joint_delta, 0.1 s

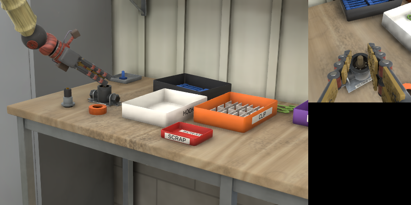R joints 1 1 74 69 -113 33 -41, 721 -154 93, 65 -51 -56, -62 -79 1, 32. Torso joints 253. Camera -793 -1046 505, 87 40 -28, 42 -91 1

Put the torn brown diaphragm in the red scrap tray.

R500502499499500500499476
